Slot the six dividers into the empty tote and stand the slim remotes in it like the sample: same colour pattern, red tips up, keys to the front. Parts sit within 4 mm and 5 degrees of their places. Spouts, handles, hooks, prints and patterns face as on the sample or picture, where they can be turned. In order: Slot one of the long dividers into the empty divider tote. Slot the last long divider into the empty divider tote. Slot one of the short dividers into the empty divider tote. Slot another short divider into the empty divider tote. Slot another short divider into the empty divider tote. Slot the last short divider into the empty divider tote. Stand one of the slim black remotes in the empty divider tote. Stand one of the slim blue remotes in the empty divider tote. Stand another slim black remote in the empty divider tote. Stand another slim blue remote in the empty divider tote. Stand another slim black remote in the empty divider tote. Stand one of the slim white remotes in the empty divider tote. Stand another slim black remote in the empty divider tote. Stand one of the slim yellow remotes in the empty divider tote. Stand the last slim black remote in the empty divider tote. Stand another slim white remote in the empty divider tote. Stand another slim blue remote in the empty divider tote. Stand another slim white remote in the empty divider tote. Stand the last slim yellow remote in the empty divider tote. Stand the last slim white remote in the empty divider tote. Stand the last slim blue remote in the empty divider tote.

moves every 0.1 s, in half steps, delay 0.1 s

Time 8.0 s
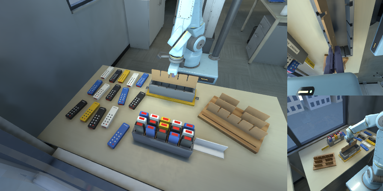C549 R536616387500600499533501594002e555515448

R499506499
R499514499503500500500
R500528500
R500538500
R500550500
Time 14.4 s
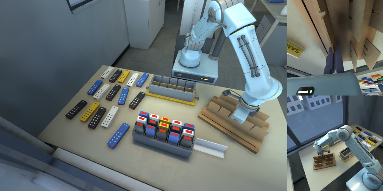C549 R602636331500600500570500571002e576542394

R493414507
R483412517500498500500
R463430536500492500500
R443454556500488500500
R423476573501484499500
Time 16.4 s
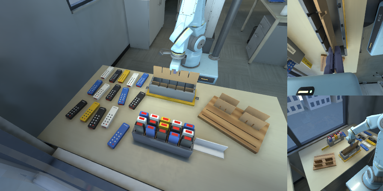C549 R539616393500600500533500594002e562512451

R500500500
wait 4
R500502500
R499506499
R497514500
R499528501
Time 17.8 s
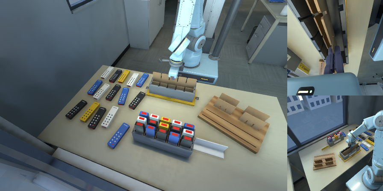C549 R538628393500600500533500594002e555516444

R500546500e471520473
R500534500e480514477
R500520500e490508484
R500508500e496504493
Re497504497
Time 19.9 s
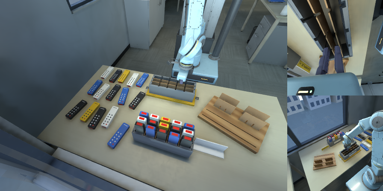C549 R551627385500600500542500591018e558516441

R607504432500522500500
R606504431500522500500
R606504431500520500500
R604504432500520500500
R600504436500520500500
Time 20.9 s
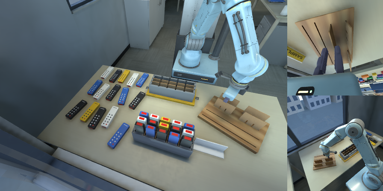C549 R600629354499600501570500572019e576526412

R503504497
hold
R500500500
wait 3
R500504500
R500508500
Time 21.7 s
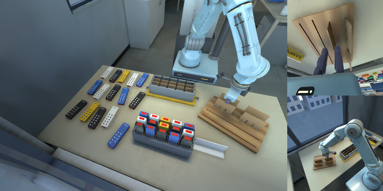C549 R601630353500600500570500572019e577527411

R500518500499500501500
R500528500
R497534497
R492532494
R492522494
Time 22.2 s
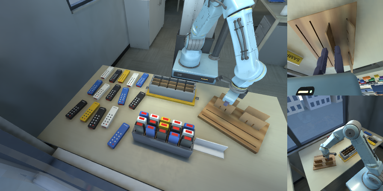C549 R601635353499600500570501572019e577529408

R494512497500500500481
R497504497
R499498499
hold
hold
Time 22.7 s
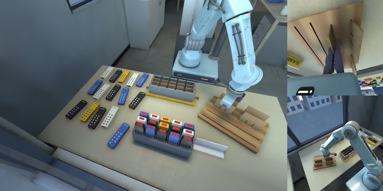C549 R599638352499600500570501572002e577531405

hold
R500492500
R500482500
R500456500
R500432500
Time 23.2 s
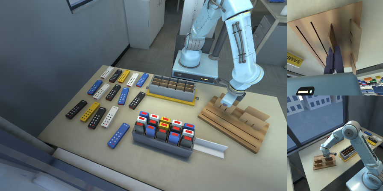C549 R599636352499600500570501572002e577530407

R491412506500504500500
R477410511500510500500
R452430525501520499500
R426454539501530499500
R405480551500538500500
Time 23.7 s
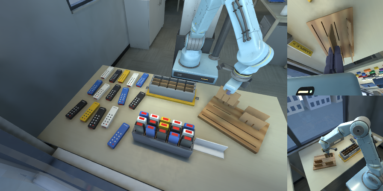C549 R594616355499600500575501566002e575521420

R393494559500544500500
R386500564500546500500
R383502564500546500500
R385502562500546500500
R385502562501546501500
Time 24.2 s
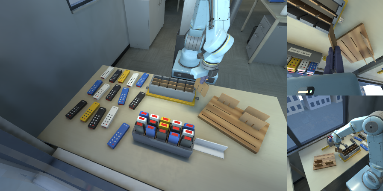C549 R565613370500600499595500531002e570515436

R386500564501546501500
R387500562500546500500
R390500559500546500500
R399502554500542500500
R417504547500534500500
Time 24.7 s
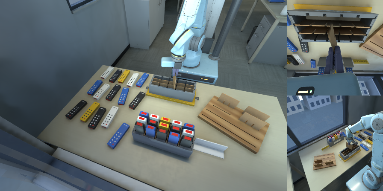C549 R535614387500600499599500488002e565513444

R439506535501524501500
R464508518501514501500
R483510508500506500500
R494508503500502500500
hold
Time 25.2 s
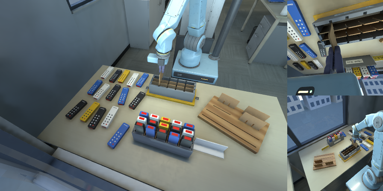C549 R520616395500600500595500468002e560514445

hold
hold
R500500500
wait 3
R500502503
R499506504
R499512504
R499526501
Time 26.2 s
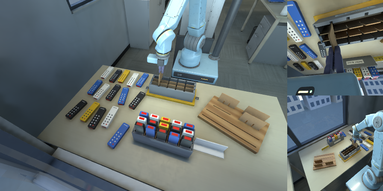C549 R520617396500600500595500467002e560514444

R500538500
R500548500
R501556501e469518477
R500558500
R500558500
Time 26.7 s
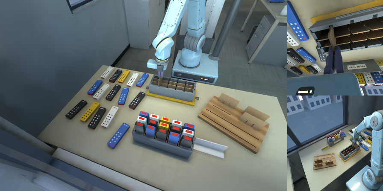C549 R520626396500600500595500468002e555517440

R500548500
R501536501
R501522501
R501512499
R500506500
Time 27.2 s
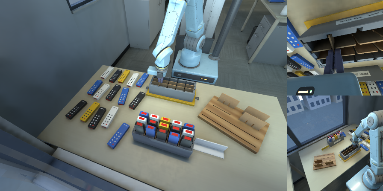C549 R520637396500600500595500468002e549521434

hold
hold
R501504499500500500510
R501504499500500500507
R504504499
R504498499
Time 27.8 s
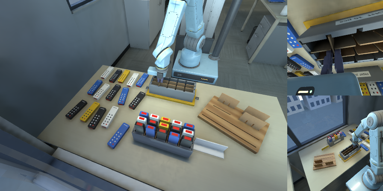C549 R520638396500600500595500467012e549521434

R503488500
R501478499
R500458500
R503444497
R518450493500494500500
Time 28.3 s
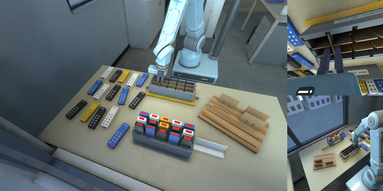C549 R521633395500600500595500468013e552519437

R538470485501486499500
R567488474501476499500
R594500464500466500506
R611504456500460500500
R621504452500456500500
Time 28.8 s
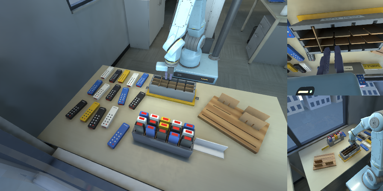C549 R535625390500600500599500484014e561516440

R624506452500454500500
R624506455500456500500
R622504453500456500500
R621504455499456499500
R621506455500456497500
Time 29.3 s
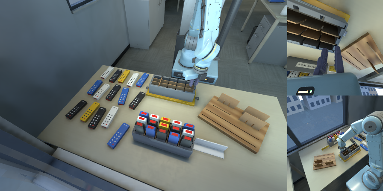C549 R568627377499600500597501526019e570516433

R622506453501456499500
R618506455500458500500
R608504459500460500500
R588504467499468499500
R565506475499478499500
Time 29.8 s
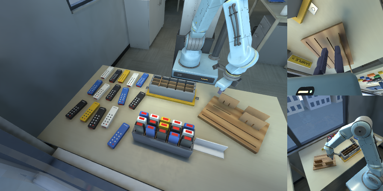C549 R600628366499600501578500562019e578521420

R540506486500486500500
R518508493500492500500
hold
hold
R500500500
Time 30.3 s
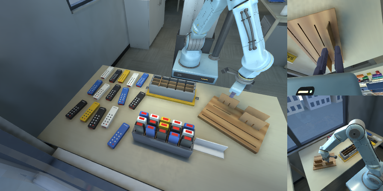C549 R610629362500600500570500572019e582524415

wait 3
R499504499
R497508500
R499520501
R499530501
R496536496
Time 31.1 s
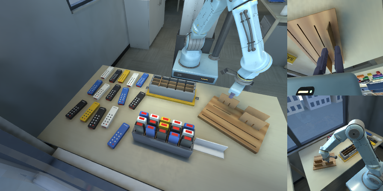C549 R609631362500600500570500572019e582525414

R493532493
R494522494
R496512496500500500481
hold
R499498499
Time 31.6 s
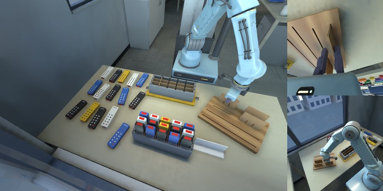C549 R608639361500600500570500572019e582528409

hold
hold
hold
hold
hold
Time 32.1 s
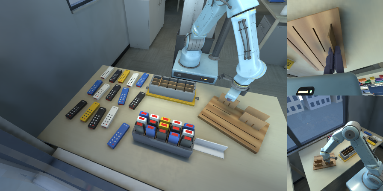C549 R608638360500600500570500572002e582528409

R500494500
R500484500
R500462500
R499438501
R493418504500504500500
R483412505500508500500
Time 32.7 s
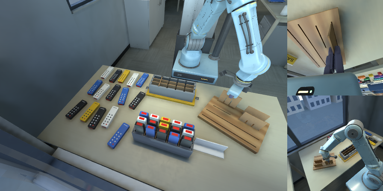C549 R608630361500600500570500572002e581525414

R460428516500516500500
R436448526500526500500
R412474536500536500500
R395492541500544500500
R386498547500548500500
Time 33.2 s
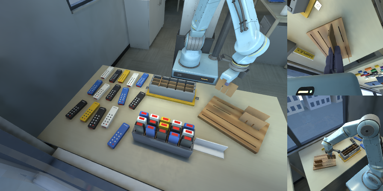C549 R595614366500600500583500556002e577516430

R386500547500548500500
R385502545500550500500
R385502548500550500500
R385500548500548500500
R386500547501548501500
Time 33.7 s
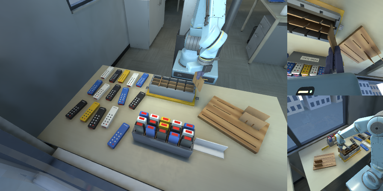C549 R564614379500600499599500513002e572513442

R392502544501546501500
R402502540500542500500
R420504533500532500500
R443506522501524501500
R467510512501514501500
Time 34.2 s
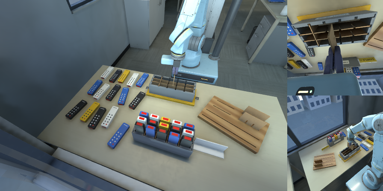C549 R536614390500600499596499474002e567513446

R484510507500506500500
R494508503
hold
R501500499
hold
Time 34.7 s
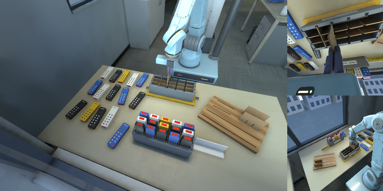C549 R532616392500600499594500467002e565513445

hold
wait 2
R500502500
R500508497
R500514497501500501500
R501526499
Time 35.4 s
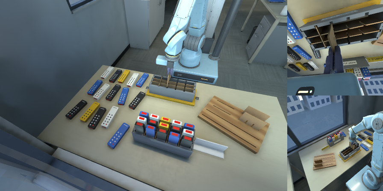C549 R532617391500600500594500467002e564514444

R500538500
R500550500
R500558500
R500562500
R500560500
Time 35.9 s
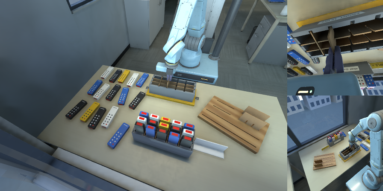C549 R532629391500600500595501467002e560516438

R500550500
R500538500
R500524500
R500512500
hold
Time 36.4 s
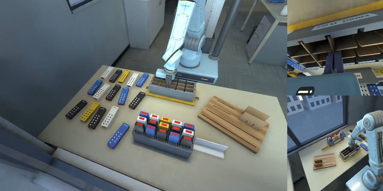C549 R532639391500600500594500467002e555520430

hold
R500504500500500500510
R503502500500500500507
hold
R503498500
R501490499
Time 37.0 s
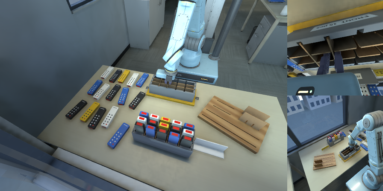C549 R532639391500600500594500467013e555521430

R501478499
R501456499
R503442497
R516450490500494500500
R534470478500488500500
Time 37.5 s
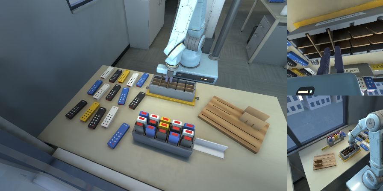C549 R533629391499600500595501468013e559517436

R561488457500478500500
R586498442500470500506
R601502432500464500500e516508468
R607502429500462497500e516512462
R608502428500462497500e522514456
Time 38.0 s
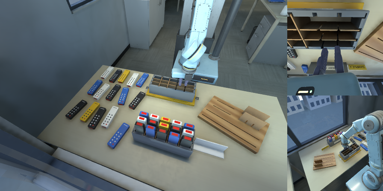C549 R554627377499600500600501493019e565517433

R611504428500462500500
R610502429500462500500
R610502426499460499500
R610502426499462499500
R610502429500462500500
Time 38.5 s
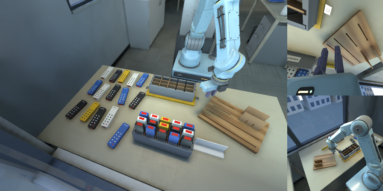C549 R584627357500600500596500529019e573522419

R610502429500462500500
R608502428499462499500
R603504431499462499500
R598504435500464500500
R580504447500472500500
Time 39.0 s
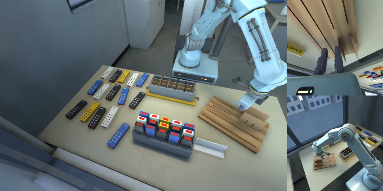C549 R613627338500600500579500561019e583533403

R558504463499480499500
R534504478499488499500
R517508489
hold
R501502499500500500500
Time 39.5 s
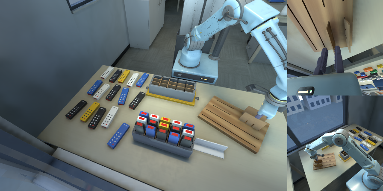C549 R624629331500600500570500571019e590542395

hold
hold
hold
R497504500
R497508500
R497520500499498501500
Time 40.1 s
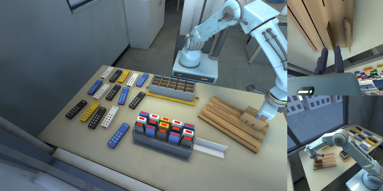C549 R624629330500600500570500571019e590542394

R499530499
R496536496
R493534493
R493524493
R496512496500500500481
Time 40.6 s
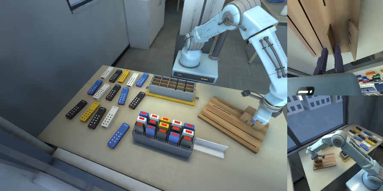C549 R623637329500600500569501572019e590545391

hold
R499500499
hold
hold
hold
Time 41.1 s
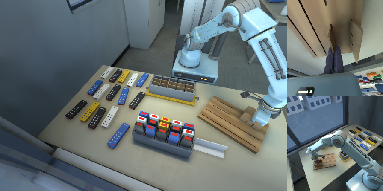C549 R623638329500600500569501572002e590546391

R500492500
R500482500
R500458500
R499436501
R493416504500504500500
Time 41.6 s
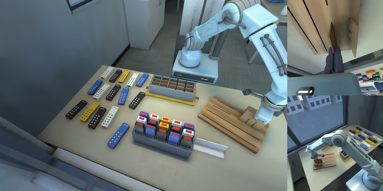C549 R623632329500600500569501572002e590544392

R483412511500508500500
R463426528500516500500
R441450546501524499500
R419474560501532499500
R404492568500538500500
